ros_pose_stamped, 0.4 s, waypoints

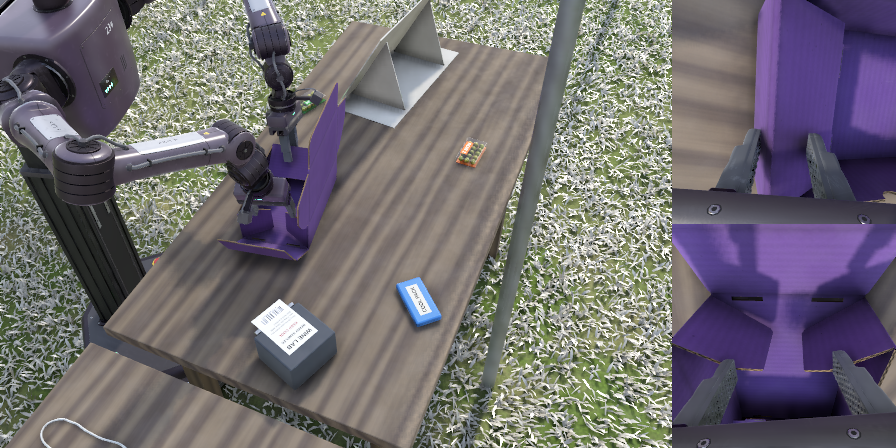R 497 -121 92, 6 32 -95, -100 0 -6, 79. L 485 94 80, 11 -24 -97, -10 -97 23, 37. Base. Camera 891 -1109 1156, -17 66 -73, 98 19 -6
right_pose: {position: {x: 0.4966, y: -0.1209, z: 0.0916}, orientation: {x: -0.703, y: 0.692, z: 0.091, w: 0.134}}
right_gripper: {position: 0.0790}
left_pose: {position: {x: 0.4851, y: 0.0943, z: 0.0798}, orientation: {x: 0.990, y: -0.042, z: 0.058, w: 0.118}}
left_gripper: {position: 0.0375}
base: {forward: 0.0000, left: 0.0000, turn_left: 0.000}

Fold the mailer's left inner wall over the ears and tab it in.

right_pose: {position: {x: 0.4945, y: -0.1239, z: 0.0806}, orientation: {x: -0.704, y: 0.693, z: 0.092, w: 0.126}}
right_gripper: {position: 0.0792}
left_pose: {position: {x: 0.4867, y: 0.0942, z: 0.0452}, orientation: {x: 0.997, y: -0.039, z: 0.061, w: 0.015}}
left_gripper: {position: 0.0317}
base: {forward: 0.0000, left: -0.0001, turn_left: 0.000}
